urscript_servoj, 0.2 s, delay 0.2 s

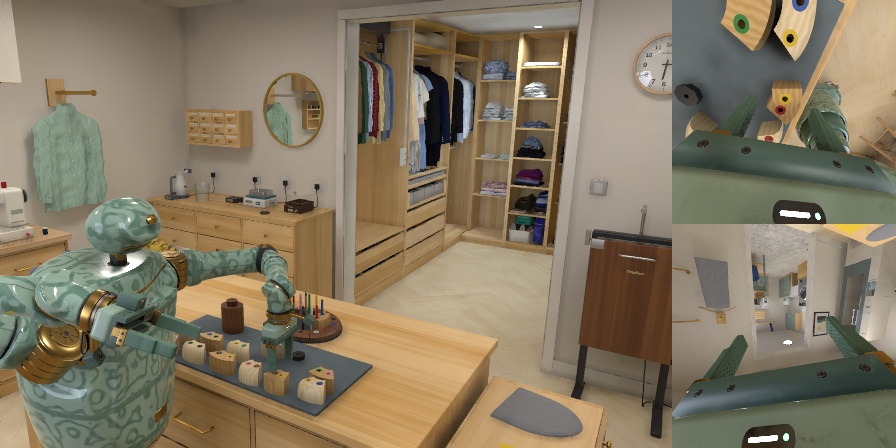R joints 53 140 -21 144 81 -22 58, 401 -354 1296, 96 6 -29, -12 97 -21, 110. L joints 92 53 -87 125 -131 110 19, 402 211 962, 1 1 -100, -29 -96 -1, 73. Torso joints 313. Base. Camera 768 -1069 1671, -16 96 -23, 99 17 1
servoj([0.9275, 2.4417, -0.3646, 2.5049, 1.4223, -0.3913, 1.0068]) # right
rq_move(0) # right
servoj([1.6034, 0.9273, -1.5223, 2.1755, -2.2807, 1.9206, 0.3310]) # left
rq_move(85) # left
set_torso([0.313])
set_base([0.000, 0.000, 0.0000])

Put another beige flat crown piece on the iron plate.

servoj([0.9283, 2.4435, -0.3649, 2.5044, 1.4255, -0.3891, 1.0034]) # right
servoj([1.5292, 0.9133, -1.5791, 2.1474, -2.3191, 1.8083, 0.3800]) # left
